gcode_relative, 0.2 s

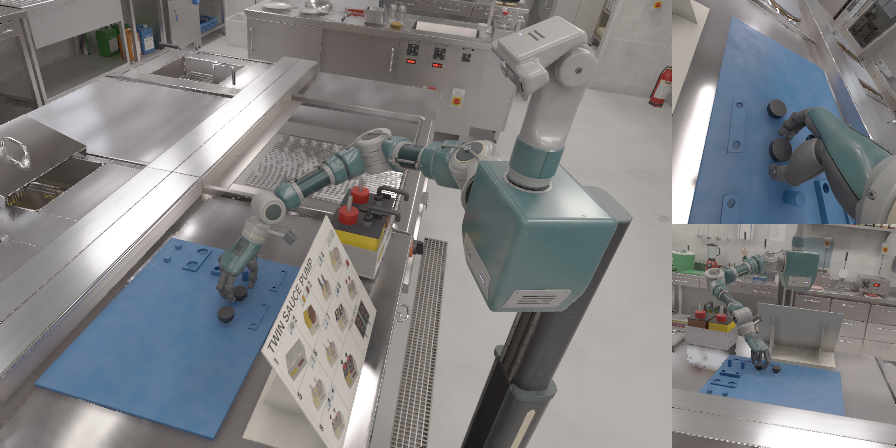R 559 -256 36, -1 1 -100, 75 66 0, 48, tips 15 15 125, 24 78 125, 7 78 125, -10 40 66, -21 39 60. Base. Camera 475 683 892, -12 -82 -57, -99 10 8

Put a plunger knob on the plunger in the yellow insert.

G91 G1 X0.0 Y0.0 Z0.0 A0.0 B0.0 C0.0 S43.9
M100 (thumb) -0.1 3.6 0.0
M100 (index) 0.0 -2.0 0.0
M100 (middle) 0.0 -2.9 0.0
